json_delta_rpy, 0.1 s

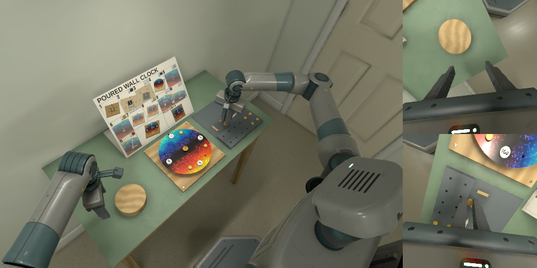R 563 -348 64, -1 0 -100, 98 22 -1, 14. L 587 285 155, 0 0 -100, -90 44 0, 80. Base. Camera 198 318 980, 35 -47 -81, -73 -68 8

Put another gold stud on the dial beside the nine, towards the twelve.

{"right": {"position": {"x": 6.3, "y": 22.7, "z": 0.9}, "grip": 0.05}}
